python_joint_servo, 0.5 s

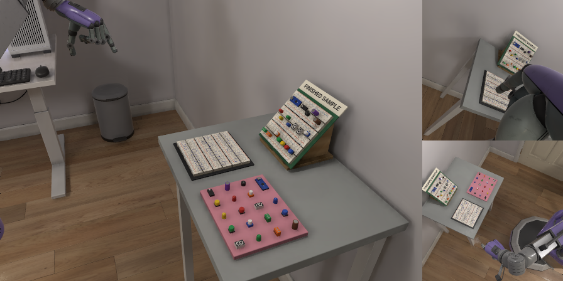R joints -71 119 133 -35 -102 57, 336 522 1079, 0 0 -100, 100 1 0, 63, tips 15 -9 122, 16 102 119, 7 36 87, -9 31 78, -19 32 70. Torso joints 480. Camera 597 -387 1379, 5 83 -56, 100 -7 -1
arm.servo_j([-1.236, 2.084, 0.133, -0.619, -1.789, 0.996])
arm.gripper.move(0.063)
arm.move_thumb(0.015, -0.009, 0.122)
arm.move_index(0.016, 0.102, 0.119)
arm.move_middle(0.007, 0.036, 0.087)
arm.move_ring(-0.009, 0.031, 0.078)
arm.move_little(-0.019, 0.032, 0.070)
torso.move(0.480)

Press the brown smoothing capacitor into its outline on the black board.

arm.servo_j([-1.038, 2.035, 0.106, -0.513, -1.608, 0.815])
arm.gripper.move(0.044)
arm.move_thumb(0.015, 0.005, 0.122)
arm.move_index(0.015, 0.090, 0.122)
arm.move_middle(0.006, 0.036, 0.088)
arm.move_little(-0.018, 0.033, 0.070)
